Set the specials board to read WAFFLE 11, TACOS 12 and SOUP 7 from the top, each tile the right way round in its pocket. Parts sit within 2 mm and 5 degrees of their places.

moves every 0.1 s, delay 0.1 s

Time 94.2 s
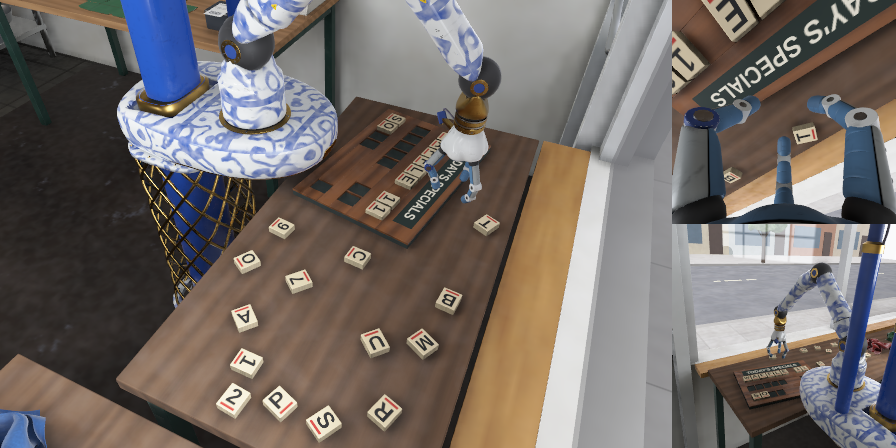C543 R564674464500600502597501477062t500461646i533519646m466520647e508554477

R528508478498538500500
R519506484499527499500
R512504489499518499500
R506502494499509499500
R502501498500503500500
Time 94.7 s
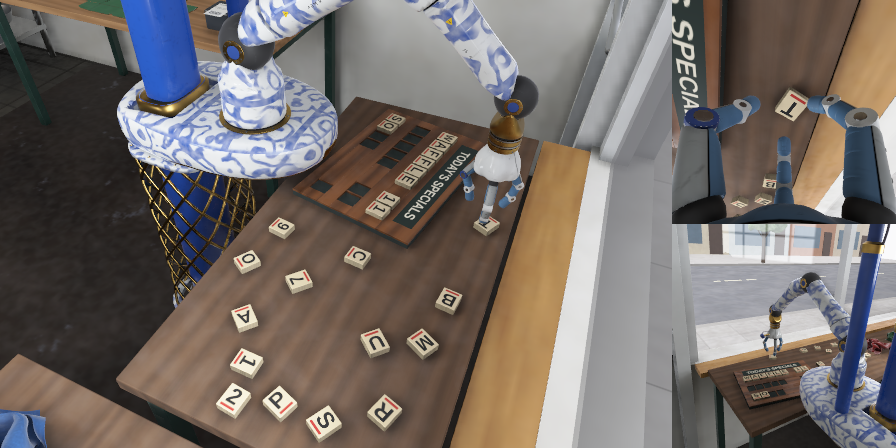C543 R577677453500600500566500425062t500461646i533519646m466520647e518565478

R500500500
hold
hold
R500507501
R501517501
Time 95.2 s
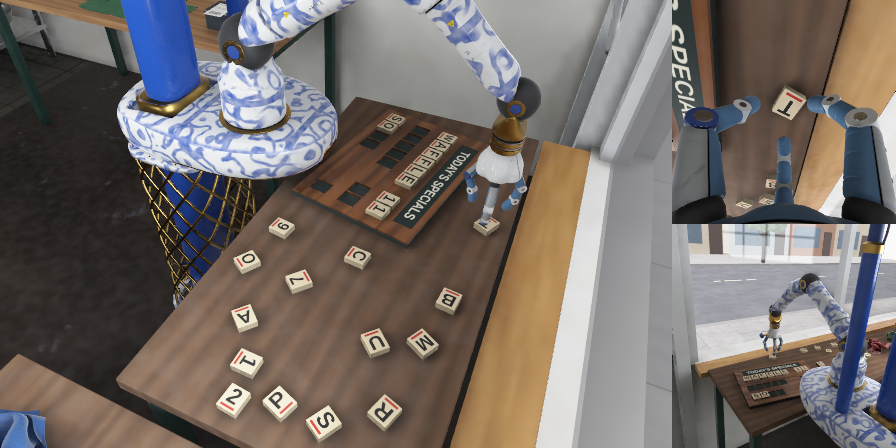C543 R578677453500600500564500423062t500461646i533519646m466520647e519566478

R501521501
R501518501t500501500i499499500m501499500
R500513500t500507500i494497500m506496500
R499509500t500512500i490494500m510494500
R500505500t500508500i493496500m507496500
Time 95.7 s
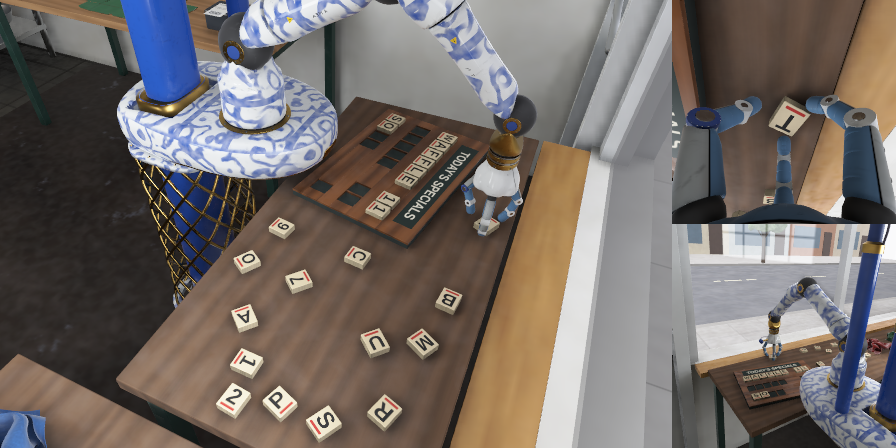C543 R578686453500600500564500423055t500465646i531518646m469518647e522571477

Rt500503499i495497499m505497499
Rt500502499i494497498m507497498
Rt500502499
Rt500505499i492497498m509496498
Rm508497498
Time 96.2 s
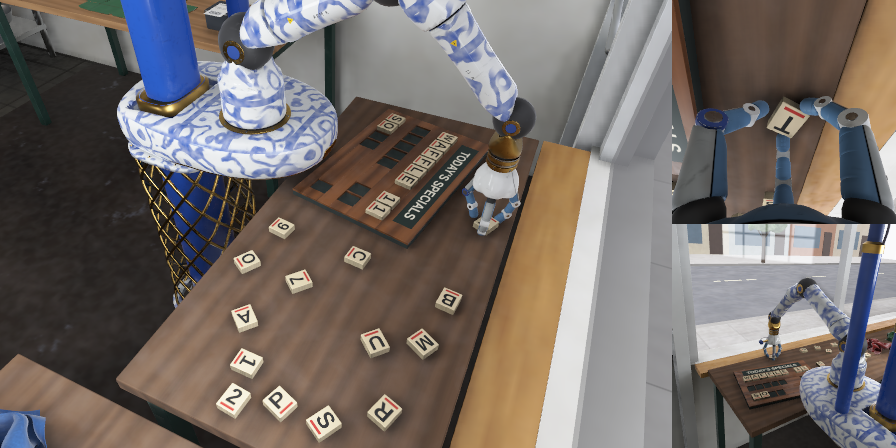C543 R579687453500600500564500423043t500472645i527514646m473514646e522571477

R499498500
R499492500t500501500i492498498
R499485502500499500500
R498481508500495500500
R496478517500489501500
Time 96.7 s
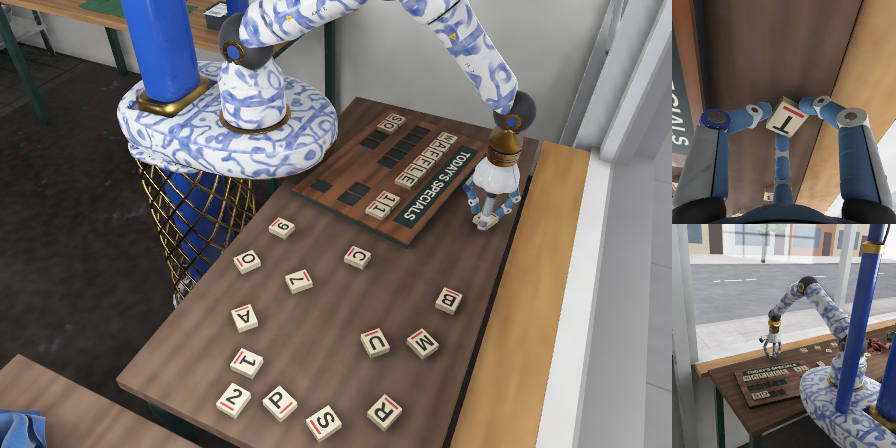C543 R578683454500600500565500424040t500476645i527512646m473513646e521569477

R491476531500481501500
R487477544499472502500
R484483556499465503500
R483490564499460503500
R481494567499458503500
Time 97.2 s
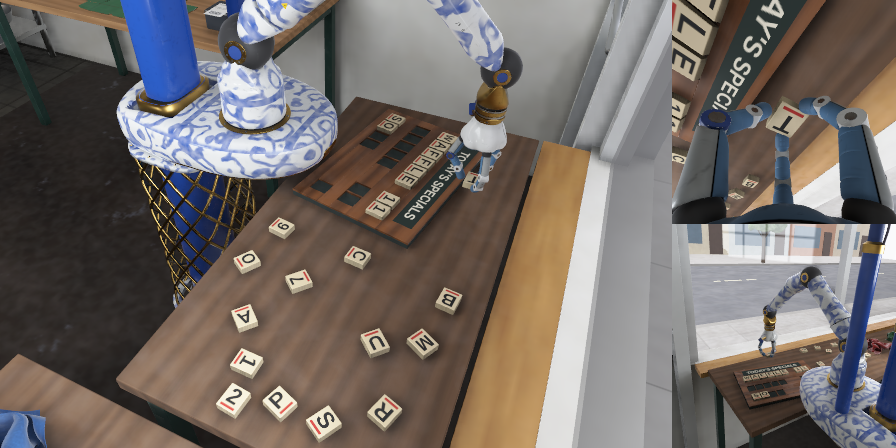C543 R572673475498600498592501461040t500476645i527512646m473513646e515557486

R480497568499458503500
R481499567498459503500
R481502567498459503500
R481504567498458502500
R482506564498460501500
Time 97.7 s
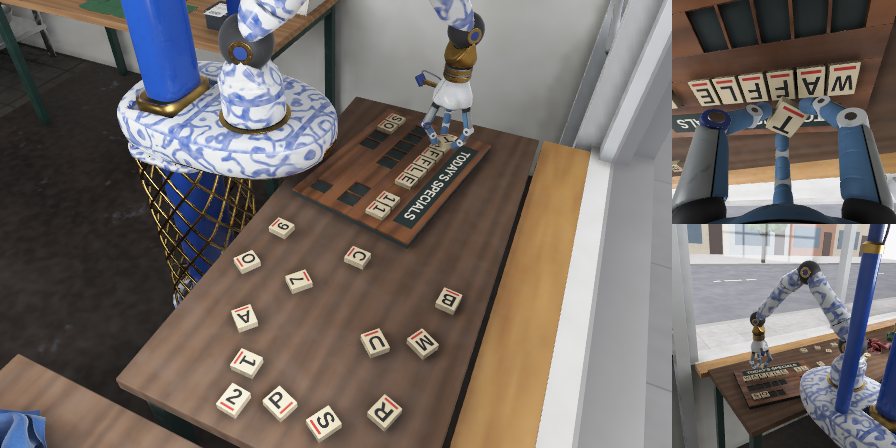C543 R562673511497600491593506536040t500476645i527512646m473513646e511551501

R484506555498466501500
R487505544498473501500
R491503530499481500500
R494502518500488500500
R497501508
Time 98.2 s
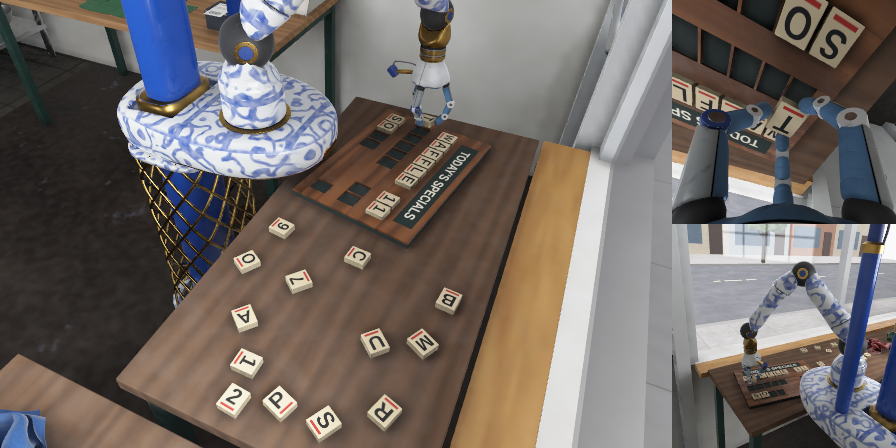C543 R556675534502599487563509577040t500476645i527512646m473513646e511551513

hold
hold
R499512501501499500500
R497522502501498500500
R498521502501498500500
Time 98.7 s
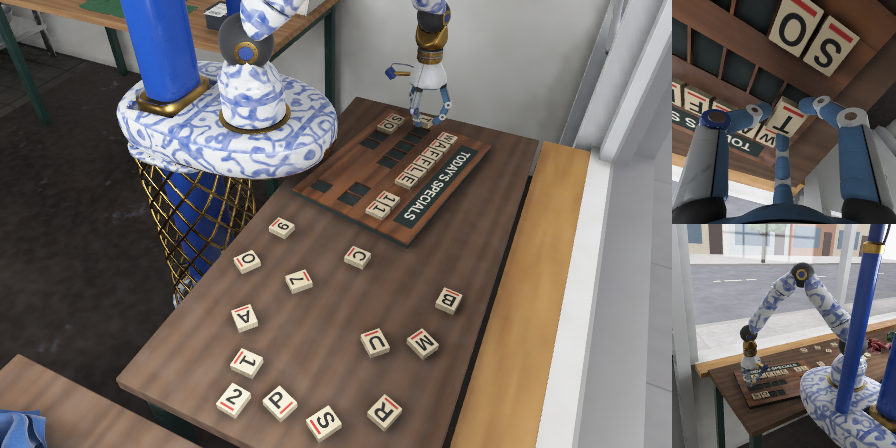C543 R555679536502599488560508580040t500476645i527512646m473513646e512552514

R499512500
R500506500500500500500
R499503501
R499502503
R499501504501500500500
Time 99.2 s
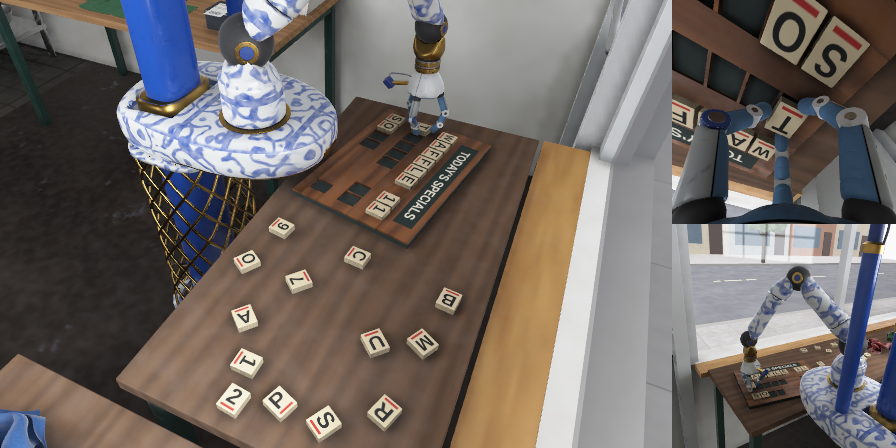C543 R554683537502599489559508580039t500476645i526511646m472512646e515555516

R500502502505500501500
R500504500508500501500m508499498
R500504497508500501500t500496501i497502500m505501499
R500504497506500501500t500490501i504506501m498505500
R500504498504500501500t500486501i508508501m494507500
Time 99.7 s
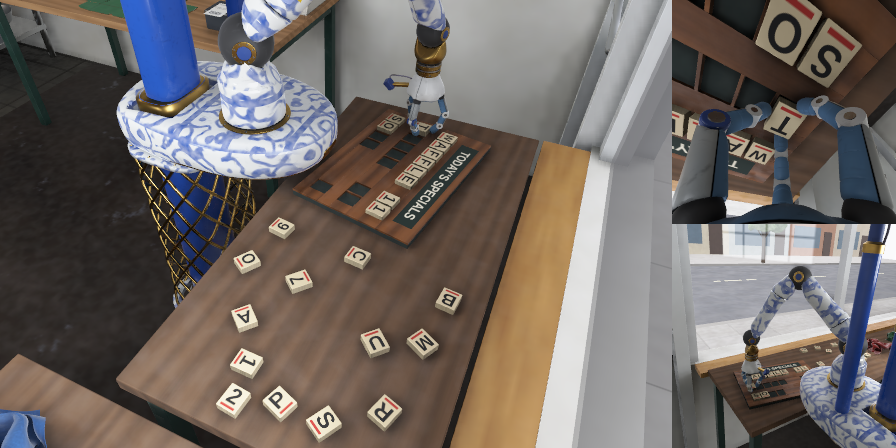C543 R554684537501600499559501581040t500474645i526510645m472511646e516555511

Rt500489501i508509501m493508501
Ri508510502m492509502
Ri508509502m492509502
Ri508508502m492508502
Ri508507502m492508502
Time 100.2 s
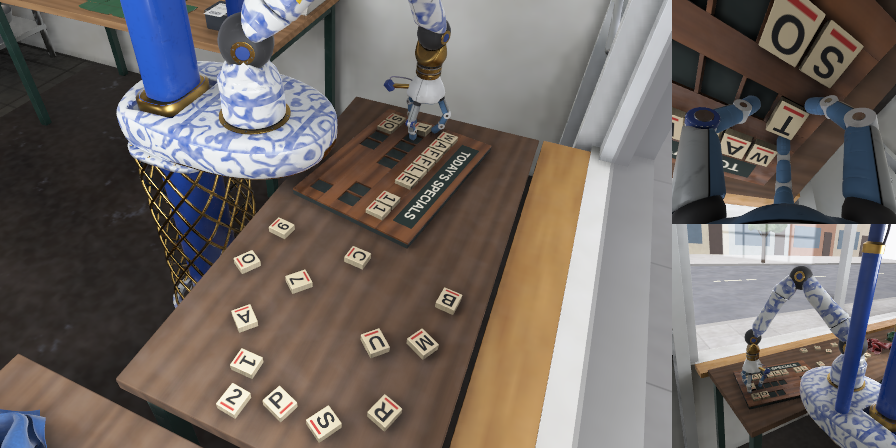C543 R554684537501600501559499581058t500461647i531518645m469518645e516556508

Rm492507503
R500502500i507505502
R500500500m493505503
R499500501i505502501m493504502
R498500502i502500501m494503501
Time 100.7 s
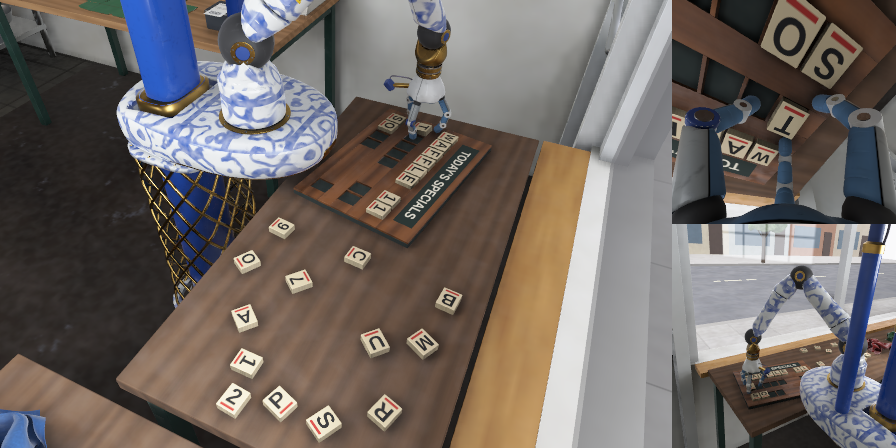C543 R554684537501600501559499581068t500461647i538524647m465522647e516555508

R497501502i497497500m496502501
R498501502i495496499m498501500
R498501502i495496499m501500500
Ri497497499m502499500
Rm504498500
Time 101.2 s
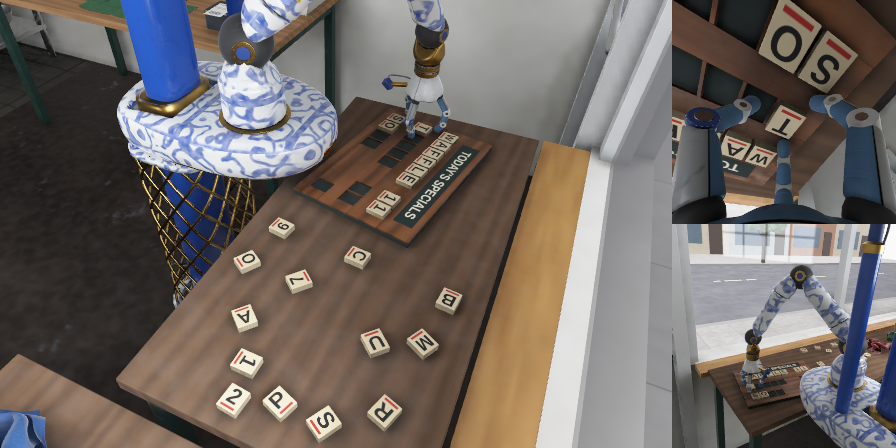C543 R553684538501600501559499581068t500461647i535521647m460523647e515555509

Rm505498500
R500501499m506498500
R502501498m507497499
R503501497m506497499
Rm505497499
R501500499m503497500
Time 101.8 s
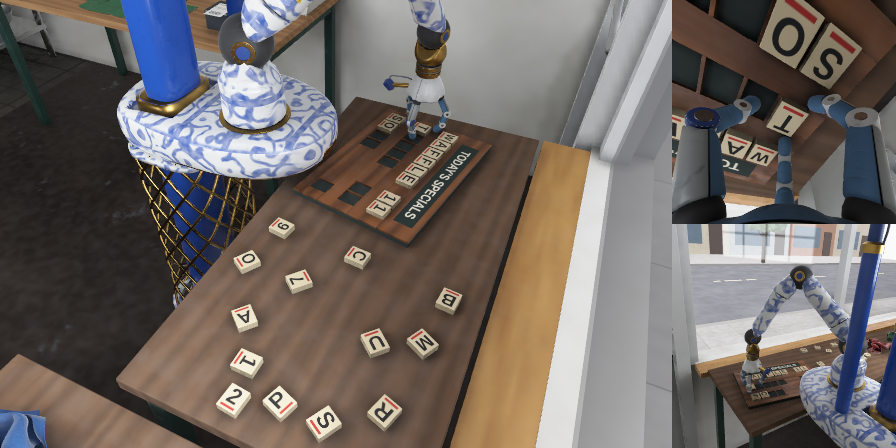C543 R554684537501600501559499581062t500461647i534520647m467521646e515555508

hold
Rm501498500
Rm500499500
Rm499499500
R500496499
R500490499m498500500
R498484496m498501500
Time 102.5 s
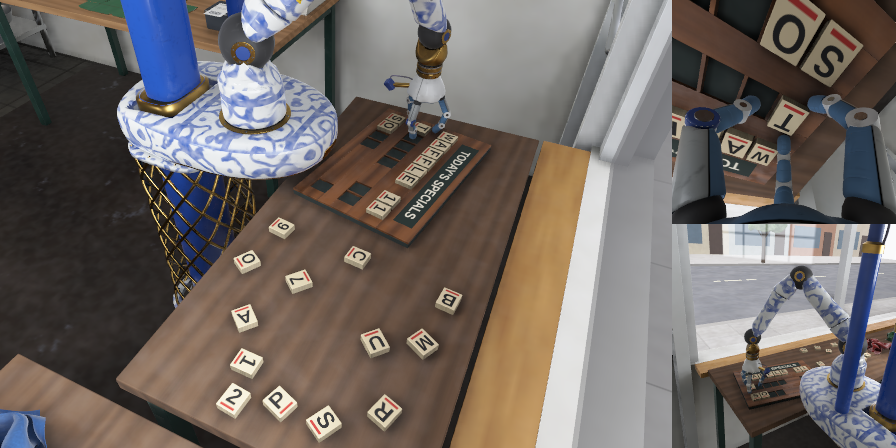C543 R554683537500600501559499581060t500461647i534520647m468518646e515555508

R496480490500501500500m498502500
R491481479500502500500
R485487468500503501500
R481492456500504501500
R477495446500505500500
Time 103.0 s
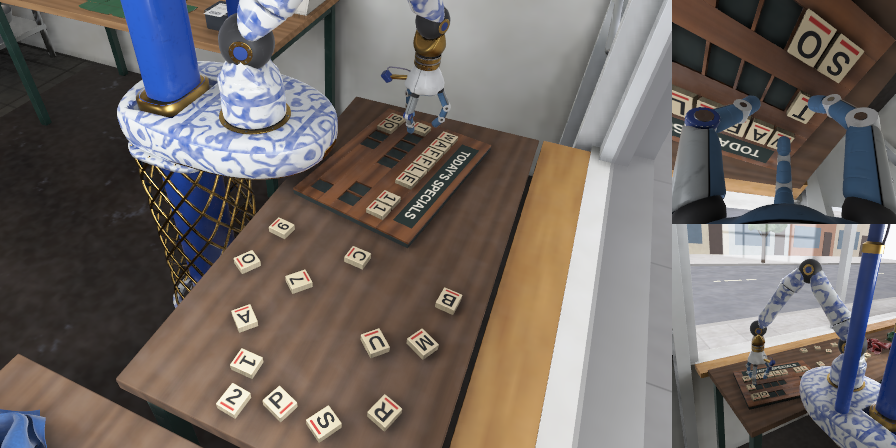C543 R550675529500600501561499579062t500461647i534519647m466519646e508548502

R473496442500506500500
R472497441499506501500
R472498442499505501500
R471498442499505501500
R470498442500505500500
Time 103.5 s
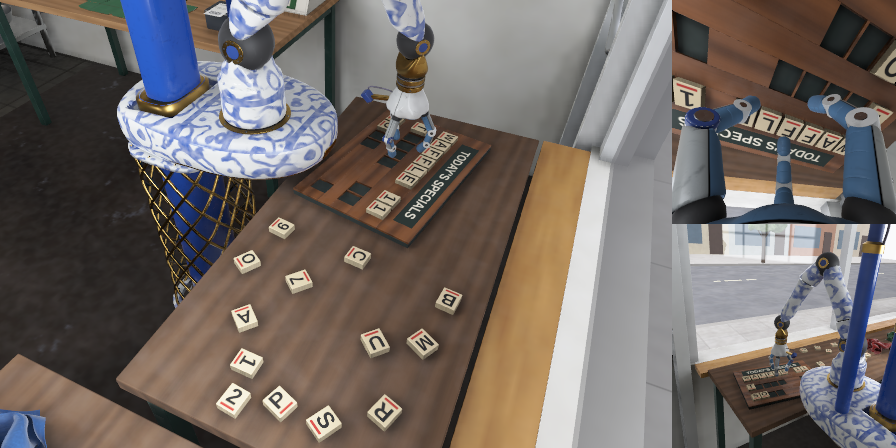C543 R537673499500600501568499573062t500461647i534519647m466520646e495541489

R469498442500506500500
R468499443499506500500
R467499444499506501500
R466500445499505501500
R465500446499505501500e475501478
